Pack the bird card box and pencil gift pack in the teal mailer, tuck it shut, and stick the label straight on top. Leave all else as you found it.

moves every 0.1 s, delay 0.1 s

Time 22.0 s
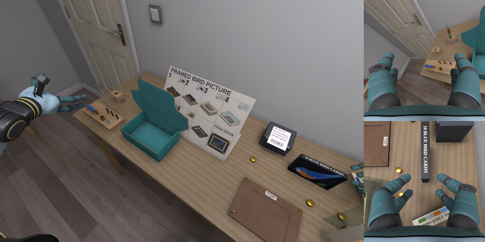C549 R646632307453582533558500582050t519467631i519533631m481533631r481467631e624556238 L396581358493534594583554486112t519566631i519434631m481434631r481566631e381587236 E509548

hold
E492500
E468501
E435501
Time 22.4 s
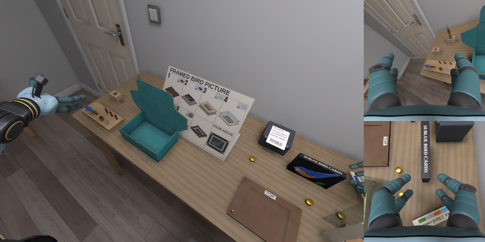C549 R645632310453582533557500582050t519467631i519533631m481533631r481467631e624556240 L394581356491534594583554488112t519566631i519434631m481434631r481566631e381587234 E508548

E404502
E384502
E381502
E395502
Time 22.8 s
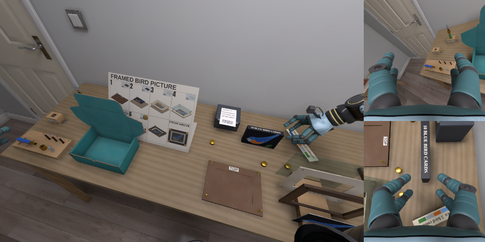C549 R601632362444582511519500598050t519467631i519533631m481533631r481467631e610556290 L353581305455534583581554522112t519566631i519434631m481434631r481566631e390587188 E484548

E426502
hold
hold
hold
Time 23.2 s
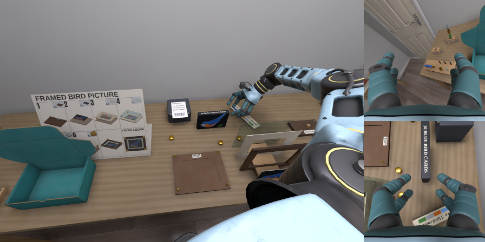C550 R556632388443582493488500599050t519467631i519533631m481533631r481467631e587556322 L337581257432534565570554546112t519566631i519434631m481434631r481566631e408587157 E466549

hold
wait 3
R497503500
R493508500
R487517500
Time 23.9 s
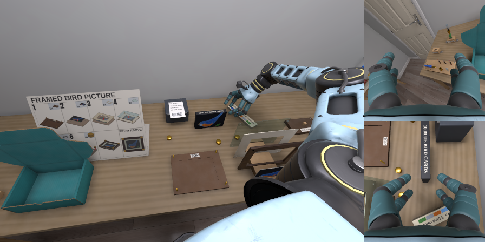C550 R554633389443582492487500599050t519467631i519533631m481533631r481467631e585556323 L337580255431534564570554547112t519566631i519434631m481434631r481566631e409587156 E466549

R482524500e489514507
R478530499
R478531497
R480528497
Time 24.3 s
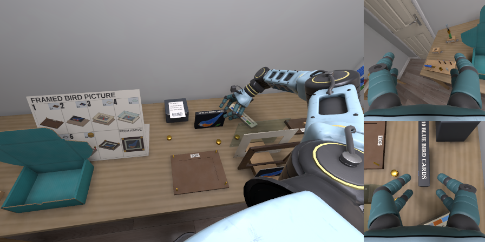C550 R549640389443582492487500599050t519467631i519533631m481533631r481467631e582559325 L337581255431534564570554547112t519566631i519434631m481434631r481566631e409587156 E466549

R484522497e491515504
R489516497e494513502
R494510498e497510500
R497504499
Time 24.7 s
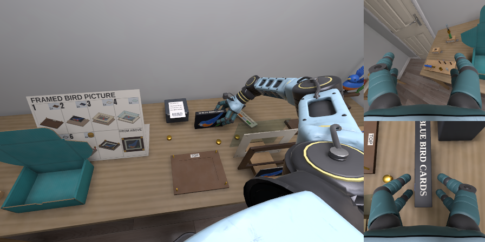C550 R543648388443582492487500599050t519467631i519533631m481533631r481467631e579565326 L337581255431534564570554547112t519566631i519434631m481434631r481566631e409587156 E466549

hold
hold
hold
Rt500506500i500494500m500494500r500506500
Rt500512500i500488500m500488500r500512500
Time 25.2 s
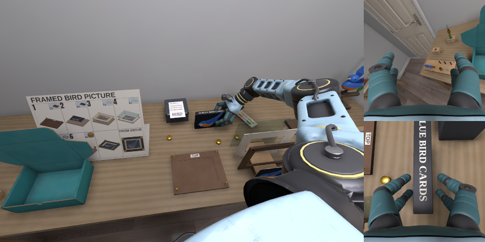C550 R542649388443582492487500599050t519467631i519533631m481533631r481467631e579565326 L337580255431534564570554547112t519566631i519434631m481434631r481566631e409587156 E466549

Rt500512500i500488500m500488500r500512500
Rt500512500i500488500m500488500r500512500
Rt500511500i500488500m500488500r500512500
Rt500502500i500495499m500495499r500505499
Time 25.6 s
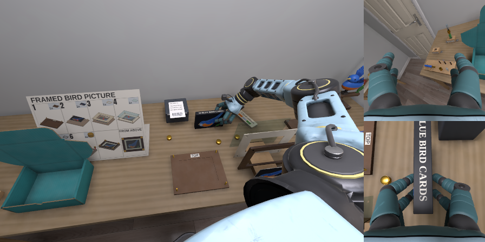C550 R542649388443582492487500599022t519482631i519519631m481519631r481481631e579565326 L337580255431534564570554547112t519566631i519434631m481434631r481566631e409587156 E466549

Rt500504497i500491496m500491496r500509496
R500500499t500509495i500484492m500484492r500515492
Rt500511496i500484493m500484493r500516493
hold
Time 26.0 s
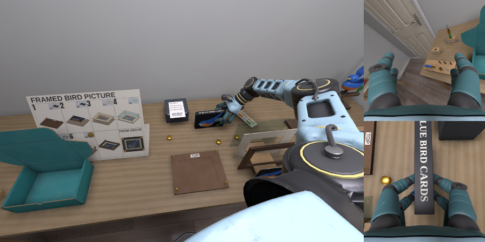C550 R542649388443582492487500599017t519483630i519516630m481516630r481483630e579565326 L337580255431534564570554547112t519566631i519434631m481434631r481566631e409587156 E466549

Ri500486494
Rt500509496 Le504515509
Le509530520
Le514541530
Le516544538
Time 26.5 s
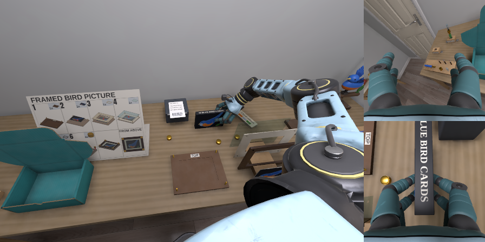C550 R542649388443582492487500599016t519483630i519516630m481516630r481483630e579565327 L337580255431534564570554547112t519566631i519434631m481434631r481566631e411591158 E466549

Le517543544
R500499499500499500500 Le516536543
Re500506498
Re502509495
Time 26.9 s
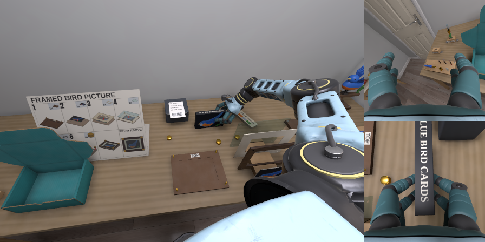C550 R542649388443582492487500599016t519483629i519516630m481516630r481483630e579565326 L337580255431534564570554547112t519566631i519434631m481434631r481566631e416605171 E466549

Re504513493
Re504513493
Re503514492
Re502514493
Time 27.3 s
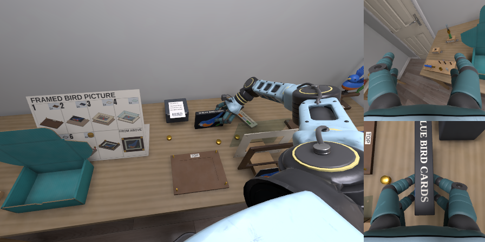C550 R542649388443582492486500599016t519483629i519516630m481516630r481483630e580569325 L337580255431534564570554547112t519566631i519434631m481434631r481566631e417607175 E466549

Re501515492
Re500516492
Re499516492
Re498518492
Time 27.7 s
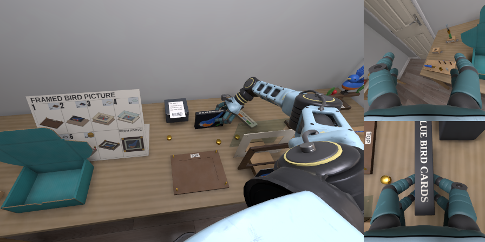C550 R542649388443582492486500599016t519483629i519516630m481516630r481483630e580574322 L337580255431534564570554547112t519566631i519434631m481434631r481566631e417607175 E466549

Re496519492
Re494521492
Re492522492
Re489523492
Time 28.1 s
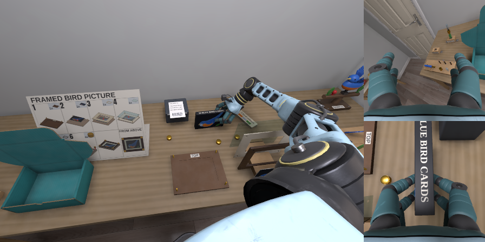C550 R542649388443582492486500599016t519483629i519516630m481516630r481483630e579580320 L337580255431534564570554547112t519566631i519434631m481434631r481566631e417607175 E466549

R500495498 L503500500499502501500
R500489498e499509495 L508500502497504501500
R499478495499501500500e508500495 L517501505494509503500
R497465489496502502500 L527501510490515504500
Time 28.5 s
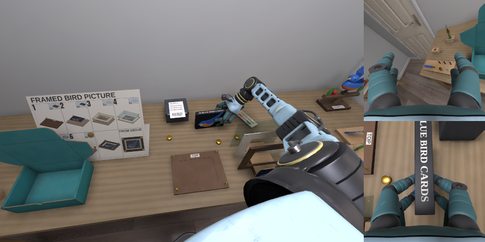C550 R542648388443582492486500599016t519483629i519516630m481516630r481483630e578586318 L338580256432534565570555545112t519566631i519434631m481434631r481566631e417607174 E466549

R493456479491504503500 L535501514487520506500
R489452468485507505500 L540501516485523507500
R484453459480508507500 L542502517484524507500
R480456454477509508500 L543502518483525507500
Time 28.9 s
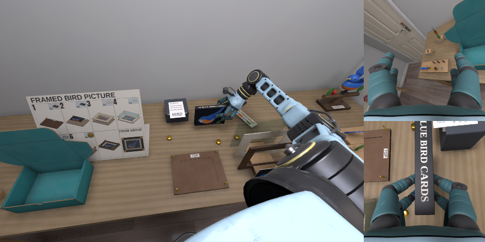C550 R540634381440579487492511599016t519483629i519516630m481516630r481483630e587582312 L350581261445541573573566519112t519566631i519434631m481434631r481566631e415602168 E466549

R476459452476509508500 L543502518483525507500
R473462451475509508500 L543503518483526507500
R470465450475510508500 L544502519483526507500
R468468450475510508500 L544501519484526507500
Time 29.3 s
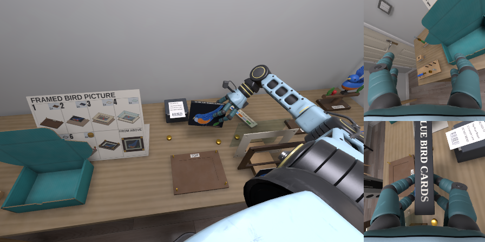C550 R532621365432569474501536593017t519483629i519516630m481516630r481483630e593582306 L365582268462552577568572485112t519566631i519434631m481434631r481566631e407595166 E466549

R465471450475510509500 L544501519484525507500
R462474450475510509500 L544502519483525507500
R459478450475509509500 L544502519483525507500
R456481450476509509500 L544502519483526507500
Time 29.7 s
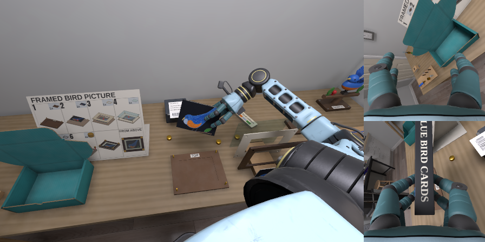C550 R520611349424555466508561579017t519483629i519516630m481516630r481483630e595586298 L380583275479564574552571453112t519566631i519434631m481434631r481566631e395582168 E466549

R456484453477509508500 L542501518484525507500
R458488457479509507500 L536502514485521506500
R461491460480508507500 L530502511487518505500
R457493460480508507500 L532501513487519505500
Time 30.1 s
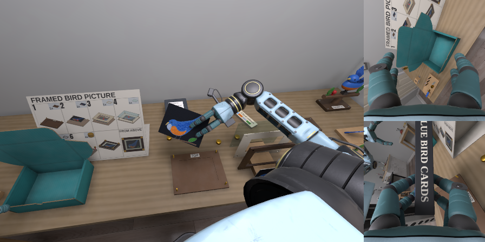C550 R505607334416540462510579561017t519483629i519516630m481516630r481483630e594592291 L394584281492576565531563429112t519566631i519434631m481434631r481566631e385567176 E466549

R450495456479509508500 L538501517486522506500
R443498453477510508500 L543501520484524507500
R439500451476510509500 L545501521483525508500
R436503451476510509500 L546500520483526508500
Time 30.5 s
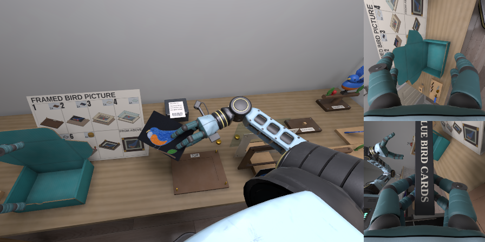C550 R491605321411526463509590542017t519483629i519516630m481516630r481483630e592596286 L405585286501584554512554416112t519566631i519434631m481434631r481566631e382574193 E466549

R434505450476510509500e472529478 L546500520484526508500e504491571
R435507453478510508500e468530478 L546500520484525508500e506479565
R440508457480509507500 L545501520484524508500e508470561
R453506466485507505500 L545501519484524507500e512466558
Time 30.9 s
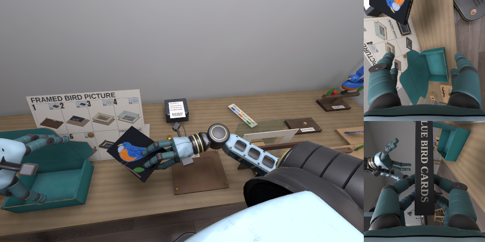C550 R467608304405507470503599512017t519484629i519516630m481516630r481483630e582607277 L422586294506594533477533408112t519566631i519434631m481434631r481566631e384571223 E466549

R470504477490504503500 L545502519484524507500e518463557
R485501488 L544502520484524507500e521462552
R494500494 L543502519485523507500e527461550
Rt500508498i500485494 L537501516487520506500e526467540
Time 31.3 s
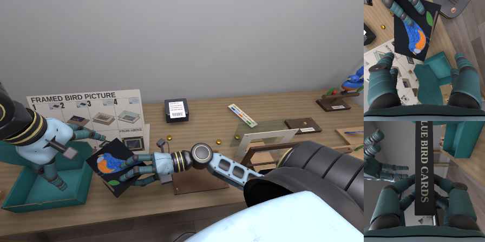C550 R457609297403501474500600501016t519484629i519516630m481516630r481483630e578610274 L435587300504599514453515413112t519566631i519434631m481434631r481566631e388561237 E466549

L528500511490515504500e523475531
L517500506494509502500e515485518
hold
hold
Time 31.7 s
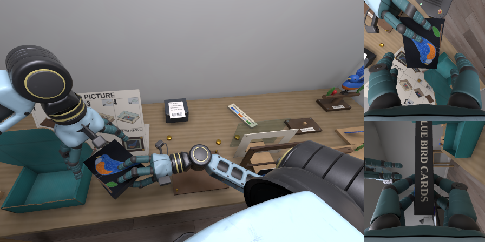C550 R456609296403500474500600500017t519483630i519516630m481516630r481483630e577611274 L445587304500600500437500423112t519566631i519434631m481434631r481566631e396552248 E466549

hold
hold
hold
L501504500
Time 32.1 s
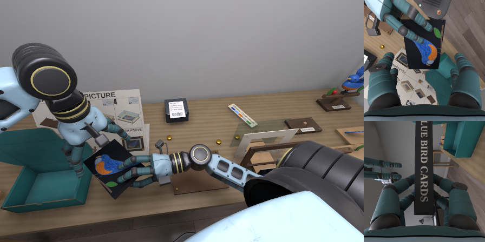C550 R456609296403500474500600500017t519483630i519516630m481516630r481483630e577611274 L446587305500600500436500423112t519566631i519434631m481434631r481566631e396551249 E466549

L501510500500500499500e498500499
L501521500499500499500e498499499
L500529499499500499500e497503497
L500534499499500499500
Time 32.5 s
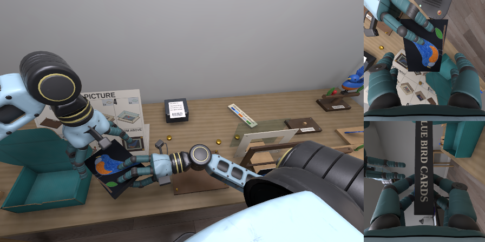C550 R456609296403500474500600500017t519483630i519516630m481516630r481483630e577611274 L446592305501600499436500423112t519566631i519434631m481434631r481566631e396551249 E466549

L500534499
L501530499
L501524499
L500516498
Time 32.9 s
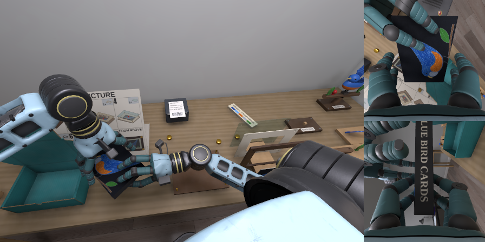C550 R456608296403500474500600500017t519483630i519516630m481516630r481483630e577611274 L446603305502600498436499423112t519566631i519434631m481434631r481566631e396555248 E466549

L500509498
L500505499
L500502499
hold
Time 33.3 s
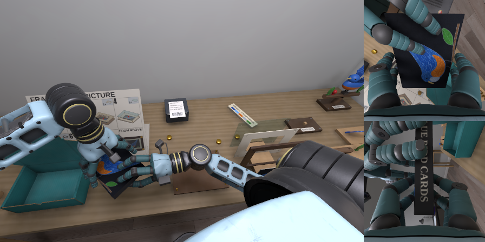C550 R456608296403500474500600500017t519483630i519516630m481516630r481483630e577611274 L446606305502600498436500423112t519566631i519434631m481434631r481566631e396556248 E466549

Lt500494500i500506500m500506500r500494500
Lt500488500i500512500m500512500r500488500
Lt500489500i500512500m500512500r500488500
Lt500499501i500504502m500504502r500496502
Lt500494504i500513505m500513505r500489505
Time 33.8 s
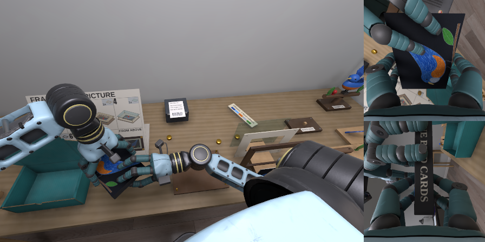C550 R456608296403500474500600500017t519483630i519516630m481516630r481483630e577611274 L446606305501600498436500423105t519560630i519439630m481439630r481560630e395557248 E466549

Lt500488504i500522505m500522505r500479505
Lt500487503
Lt500487503i500520504m500520504
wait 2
Rt500504498i500492497m500492497r500508497
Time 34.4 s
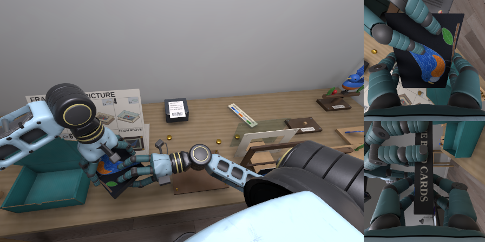C550 R456608296403500474500600500019t519483630i519518630m481517630r481482630e577611274 L446606305502600498436500423103t519560632i519441632m481441632r481560632e395557248 E466549

Rt500501500i500499500m500499500r500501500
Rt500498500i500502500m500502500r500498500
Rt500496500i500504500m500504500r500496500
Rt500489500i500511500m500511500r500489500
Rt500488501i500514500m500514500r500488501
Ri500510501m500510501
Ri500504500m500505500
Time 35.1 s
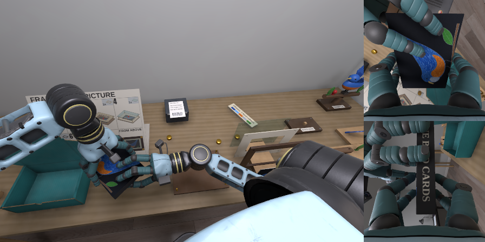C550 R456608296403500474500600500041t519472631i519529631m481529631r481472631e577611274 L446606305502600498436500423102t519559632i519441632m481441632r481560632e395557248 E466549

Rm500501500
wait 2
R501500499
R505500500
R514500502
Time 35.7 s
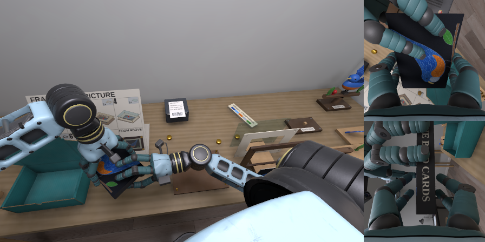C550 R456608296403500474500600500045t519469631i519531631m481531631r481470631e577611274 L446606305502600498436500423102t519559632i519441632m481441632r481560632e396557248 E466549

R526500506
R540499509
R549498513501500499500t500492500i500508500m500508500r500491500
R551496516502500497500
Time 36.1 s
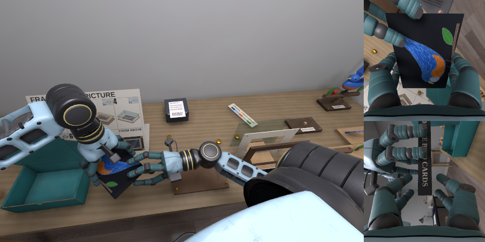C550 R466608299403501474501600500046t519469631i519531631m481531631r481469631e582608272 L446606305502600498436500423102t519559632i519441632m481441632r481560632e396557248 E466549

R546494520504500493500r500493500
R538491524507500489500t500497500
R532490528510500485500
R529489531511500483500
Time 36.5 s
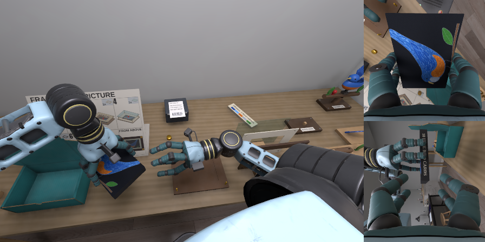C550 R481607307404511475510599506061t519461631i519538631m481538631r481461631e592599271 L446606305502600498436500423102t519559632i519441632m481441632r481560632e395557248 E466549

R530491533512501482500
R532493535512501482500
R534496537512501481500
R536499539512501481500
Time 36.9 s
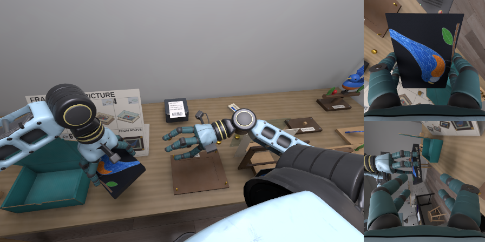C550 R493605320409536479532592520061t519461631i519538631m481539631r481461631e600588280 L446606305502600498436500423102t519559632i519441632m481441632r481560632e395557248 E466549

R538501540512501481500
R540504542512501481500
R543506544512501481500
R545509545512501480500
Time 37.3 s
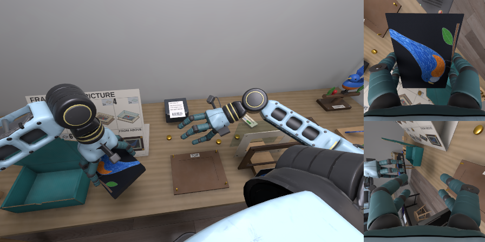C550 R506607334419557486551580532061t519461631i519538631m481539631r481461631e602582285 L446606305502600498436500423102t519559632i519441632m481441632r481560632e395557248 E466549

R548512547512501480500e503480517
R550515548512501480500e503480517
R552518550512501480500e502481517
R555520551512501480500e501483517
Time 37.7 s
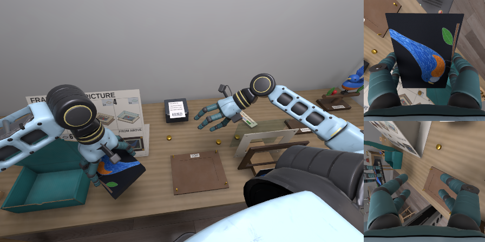C550 R520612349431572494565565540061t519461631i519538631m481539631r481461631e603578289 L446606305502600498436500423102t519559632i519441632m481441632r481560632e395557248 E466549

R557523553512501480500e499485518
R559525554512501480500e498483520
R561528555512501480500e497482521
R562530555512501481500e496480522
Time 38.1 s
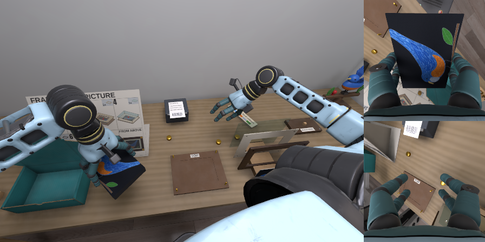C550 R539620367448585505577544547061t519461631i519538631m481539631r481461631e603573295 L446607305501600498436500423102t519559632i519441632m481441632r481560632e395557247 E466549

R562531555512501481500e493479526
R562532555512501482500e490474530
R560532552511501482500e485465536
R558530547510501484500e475445546
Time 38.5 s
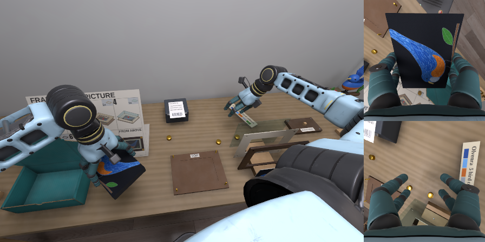C550 R559631386465592516583522551061t519461631i519538631m481539631r481461631e600566303 L446606305501600498436500423102t519559632i519441632m481441632r481560632e395557247 E466549

R556525543510501485500e463441552
R548518537510502487500
R534513530508502489500
R517508518
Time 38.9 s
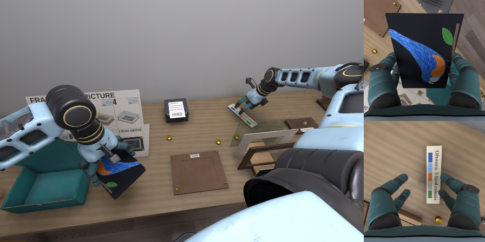C550 R577641401481595526586504551061t519461631i519538631m481539631r481461631e588549320 L446607305501600498436500423102t519559632i519441632m481441632r481560632e395557247 E466549

hold
R503500501502500499500
hold
hold
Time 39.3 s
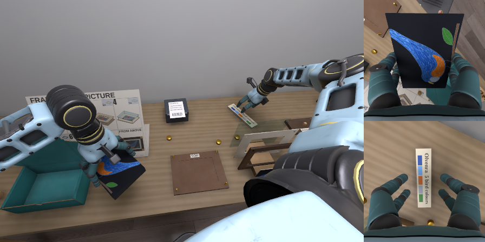C550 R579642403483595528586501551061t519461631i519538631m481539631r481461631e586549322 L446606305501600498436500423102t519559632i519441632m481441632r481560632e395557247 E466549

hold
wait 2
R499498497 Lr500479503
L499498498
hold
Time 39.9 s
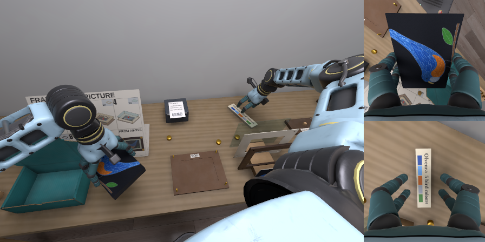C550 R579642403483594528586500551061t519461631i519538631m481539631r481461631e586549322 L446607305501600498436500423102t519559632i519441632m481441632r481559632e395557247 E466549

hold
hold
hold
R502496498
R507491499501500499500
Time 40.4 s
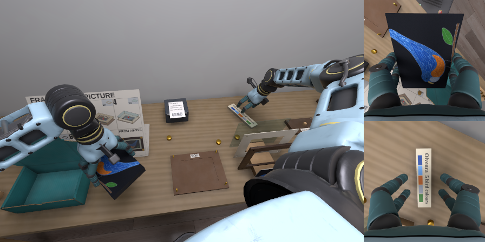C550 R579642403483594528586500551061t519461631i519538631m481539631r481461631e586549322 L445606305501600498436500423102t519559632i519440632m481440632r481559632e395557247 E466549

R515484499502500499500
R523479498503499499500
R529478496503499499500e521510480
R532481493503500499500e523519476
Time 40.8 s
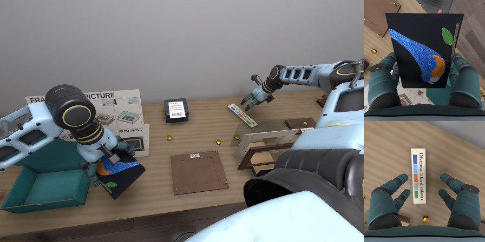C550 R586636404484594530586498552061t519461631i519538631m481539631r481461631e591550318 L445606305502600498436500423102t519559632i519440632m481440632r481559632e395557247 E466549

R532487490503501499500e522528474
R527495489e516536476
R518504488500501499500e508543480
R504513490499501500500e499549486
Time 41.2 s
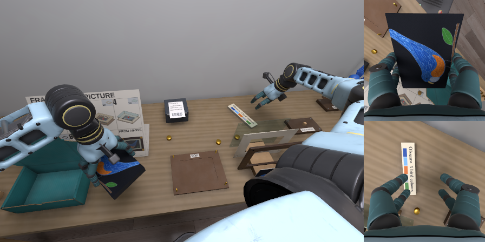C550 R595633402484593533586496551061t519461631i519538631m481539631r481461631e597557311 L445606305502600498436500423102t519559632i519440632m481440632r481559632e395557247 E466549

R489519494498501500500e489552493
R477520499498501500500e480552500
R468518503497500500500e473546506
R463513506498499501500e470538511
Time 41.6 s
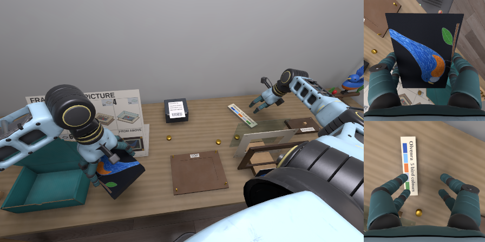C550 R592640400484594531586498550061t519461631i519538631m481539631r481461631e595574307 L445606305501600498436500423102t519559632i519440632m481440632r481559632e395557247 E466549

R463508507498499501500e470530512
R468504507499499500500e475521511
R478501505499499500500e481513509
R488499502
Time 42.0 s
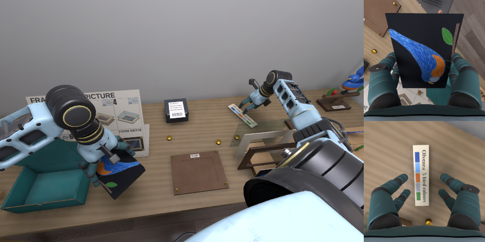C550 R581643403483595528586500551061t519461631i519538631m481539631r481461631e586585310 L445606305501600498436500423102t519559632i519440632m481440632r481559632e395557247 E466549

hold
hold
hold
R498503500
R497507501
